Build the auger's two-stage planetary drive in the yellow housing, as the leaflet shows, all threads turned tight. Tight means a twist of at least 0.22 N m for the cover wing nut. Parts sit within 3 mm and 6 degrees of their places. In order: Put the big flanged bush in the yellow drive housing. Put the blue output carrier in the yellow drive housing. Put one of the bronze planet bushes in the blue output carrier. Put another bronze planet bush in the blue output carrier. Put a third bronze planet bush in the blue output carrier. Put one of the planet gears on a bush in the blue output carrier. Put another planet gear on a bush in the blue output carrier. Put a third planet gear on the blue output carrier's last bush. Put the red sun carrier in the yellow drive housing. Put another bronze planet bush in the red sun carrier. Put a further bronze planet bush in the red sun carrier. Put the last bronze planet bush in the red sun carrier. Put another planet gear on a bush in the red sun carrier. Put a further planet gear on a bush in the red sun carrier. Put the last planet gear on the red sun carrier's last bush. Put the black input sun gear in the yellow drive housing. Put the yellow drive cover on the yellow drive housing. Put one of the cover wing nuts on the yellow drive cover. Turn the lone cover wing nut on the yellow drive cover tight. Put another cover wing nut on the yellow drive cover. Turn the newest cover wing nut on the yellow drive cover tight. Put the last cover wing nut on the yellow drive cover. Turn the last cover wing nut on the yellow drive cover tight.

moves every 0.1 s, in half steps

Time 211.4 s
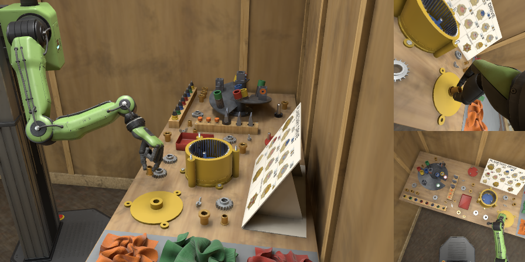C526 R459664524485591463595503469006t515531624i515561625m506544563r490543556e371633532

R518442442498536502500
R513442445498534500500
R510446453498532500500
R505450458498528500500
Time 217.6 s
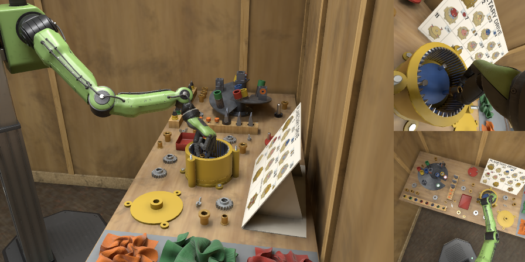C526 R503668549484593466590499456007t516532624i516561625m506545562r490543556e417618557

R498508500500498500500
R500506500500498500500
R500506502
R500506502500498500500
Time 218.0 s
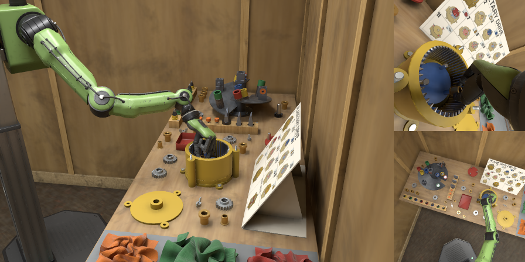C526 R503670549485593466590500457007t515532624i516561625m506545562r490543556e416618557

R500506502500496500500
R500508500t503509498i501491497
R500508500500498500500
R500510502500498500500
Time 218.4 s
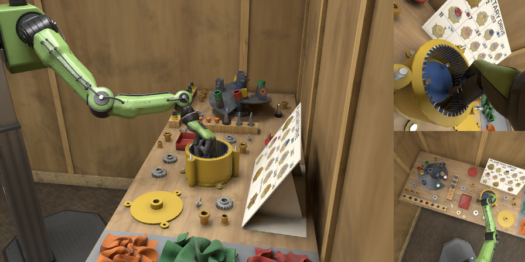C526 R503672549485593466591500459007t516531624i516561625m506545562r490543556e416619557

R498510502500496500500
R498510502500496500500
R498510502500496500500
R498512502t500510498
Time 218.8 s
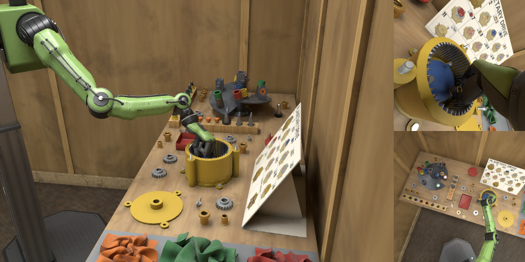C526 R503674549486593465592500462007t517531624i516561625m506545562r490543556e415620557

R498512502500496500500
R498510502500496500500
R498510502500496500500
hold
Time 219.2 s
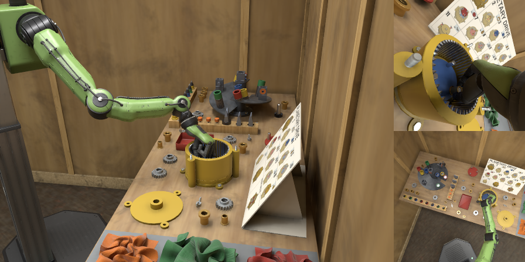C526 R503676549487593465593500464007t516532625i516562625m506545562r490543556e414620557

R500504500
R500500500
hold
hold
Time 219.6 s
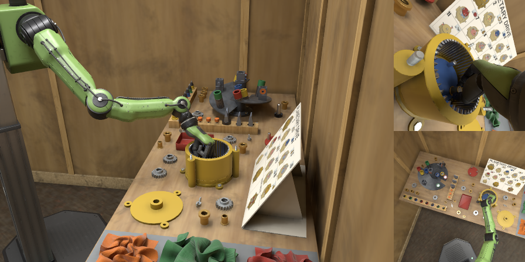C526 R503677549487593465593500465007t516532625i516562625m506545562r490543556e414620558

hold
Rt500505499i500495499
Rt501500500i500499500
Rt500499500i500501500
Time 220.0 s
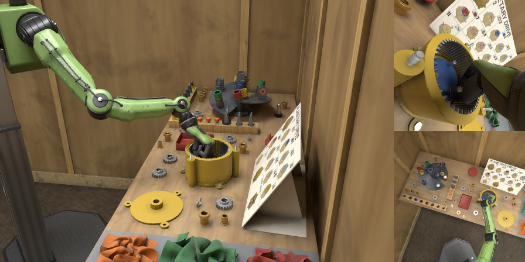C526 R503677549487593465593500464008t516531625i515562626m506545562r490543556e414620558

Rt500497500i500502500
Rt500498500
hold
Rt500499500m500500502r500498503
Rm500498507r500499505
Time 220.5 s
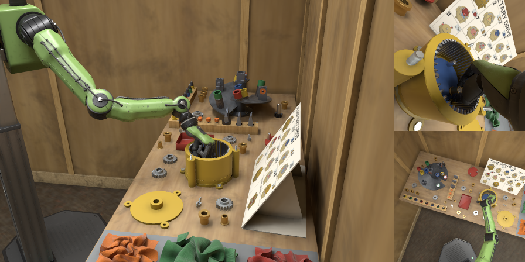C526 R503677549487593465593500464011t516529625i515564625m506545563r490543556e414620557

R500490500500502500500t499500500m500499505r500499505
R500470500500508500500m500499507r500499506
R503446504500514500500m500500505
R507424511500516500500m500500505r500499504
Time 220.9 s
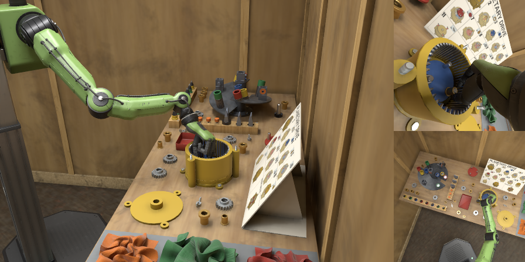C526 R503671549485593465591500459010t515529625i515565626m507543571r490541564e416619557

R507412527502514498500r500499502
R500414544505510495500m500500502
R484436564507506491500
R465466582512504485500
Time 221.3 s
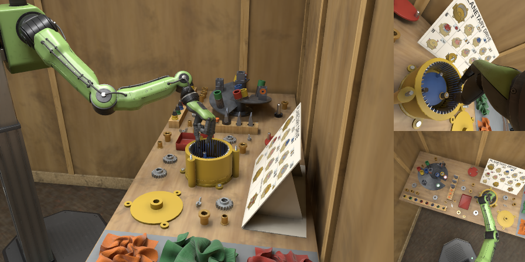C526 R503654558487594470588497452010t515529625i515565626m507543574r490540566e418617558

R450490592516502484500
R440498591518502486500
R434506586518500486500
R431518582520496486500
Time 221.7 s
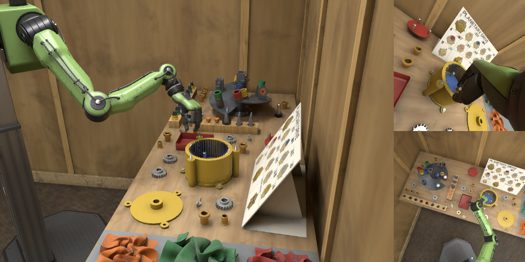C526 R491653577497598481587493451010t515529625i515565626m507543574r490540566e410624557

R430532576522492489500
R429544569521488491500
R425548565523486493500
R421546563525488495500
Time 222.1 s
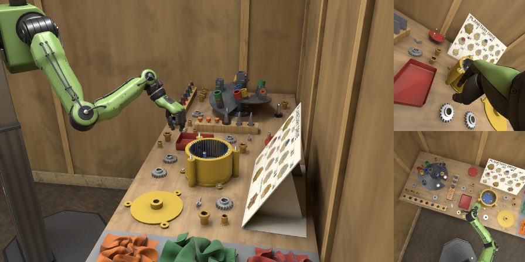C526 R476661592506600497590494457010t515529625i515565626m507543574r490540566e397631554

R420538558525490497500
R421530552525490497500
R432520542523492497500
R448514530516496498500
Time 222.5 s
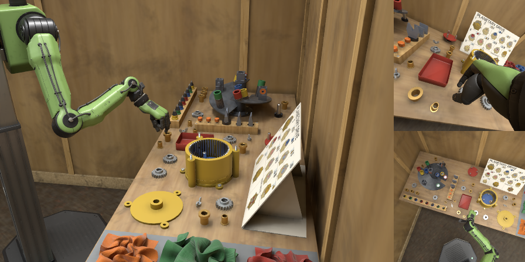C526 R460667603508599515593498462010t515529625i515565626m507543574r490540566e383635551

R469508520510498501500
R487504510
hold
hold
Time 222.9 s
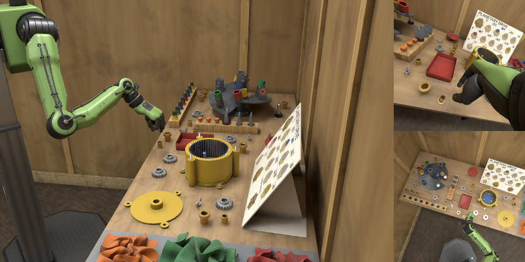C526 R456668605507598519593500463010t515529625i515565626m507543574r490540566e380636550

hold
hold
R499510506500494500500t500496500i500504500
R500522514500488500500
R503540521500482500500
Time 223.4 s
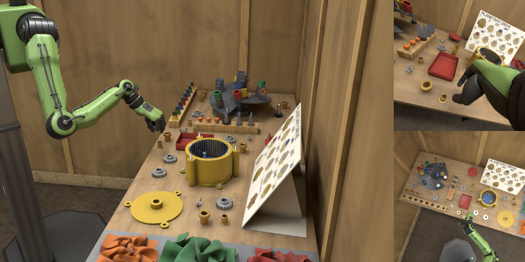C526 R456670607507598519594500467014t515526625i515567626m507543574r490540566e379637551

R505552527500480500500
R503552527500480500500
R503544523500484498500
R502536512500490498500
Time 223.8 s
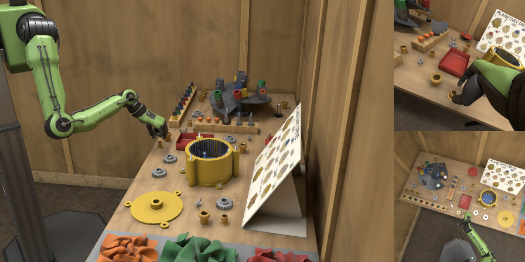C526 R456680612504598520598500480016t515525625i515568626m507543574r490540566e375640556

R499530504500494500500
R498524500500496500500
R500522500500496500500
hold
